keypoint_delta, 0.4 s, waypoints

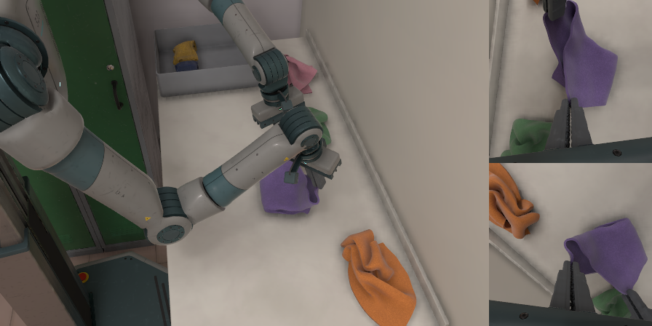R 172 886 758, 26 93 25, -80 6 60, 3. L 101 909 898, 19 98 -8, -88 14 -46, 4. Base. Camera 1029, -1 73 68, 100 1 0

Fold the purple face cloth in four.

R494486493500501498514497500 L492479499508500509516495512 B500500500
